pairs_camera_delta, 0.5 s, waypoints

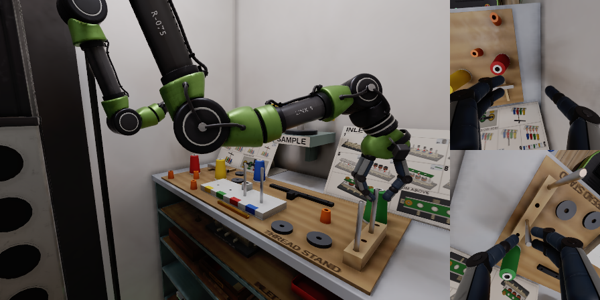R 357 102 482, 1 98 18, -98 -3 21, 19, tips 0 -18 145, 12 18 146, -12 18 146. L -200 -92 1116, 1 95 31, -49 -26 83, 66, tips 0 42 146, 12 -41 147, -12 -41 147. Base. Camera 327, -1 -98 -18

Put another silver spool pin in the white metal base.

R: position x=+1 y=+2 z=+0 rotation rx=-0.3 ry=+0.1 rz=+0.0 grip=-13 thumb thumb_x=+0 thumb_y=+8 thumb_z=+0 index index_x=+0 index_y=-6 index_z=+0 middle middle_x=+0 middle_y=-6 middle_z=+0 | L: position x=+0 y=+0 z=+1 grip=+1 thumb thumb_x=+0 thumb_y=+1 thumb_z=+0 index index_x=+0 index_y=+1 index_z=+0 middle middle_x=+0 middle_y=+1 middle_z=+0 | base forward=+0 left=+0 turn_left=+0.1
